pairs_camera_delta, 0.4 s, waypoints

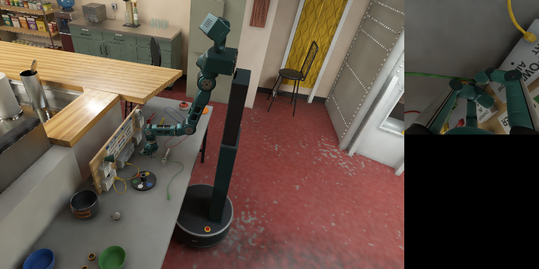R -410 147 1767, -51 58 63, -80 -60 -9, 23, tips 0 29 105, 13 8 137, -14 8 137. Base. Camera 1269, 8 -79 -61

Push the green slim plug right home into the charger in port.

position x=-9 y=-66 z=+30 rotation rx=+3.4 ry=-8.6 rz=+6.3 grip=-15 thumb thumb_x=+0 thumb_y=+0 thumb_z=+0 index index_x=-8 index_y=-4 index_z=-5 middle middle_x=+8 middle_y=-5 middle_z=-5 | base forward=+0 left=+0 turn_left=+0.0
